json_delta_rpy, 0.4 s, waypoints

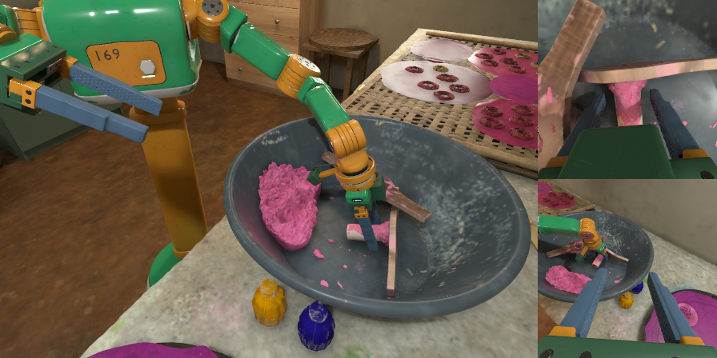R 482 73 370, 18 86 -47, 98 -18 4, 54. L 433 437 37, 14 34 -93, 86 -50 -5, 59. Camera 825 144 537, -76 15 -63, 21 98 -2

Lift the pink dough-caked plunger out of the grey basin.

{"right": {"position": {"x": -0.1, "y": 0.0, "z": 0.0}}, "left": {"position": {"x": 2.7, "y": 5.3, "z": -13.0}, "rotation": {"roll": 0.1, "pitch": -0.5, "yaw": 0.0}}}
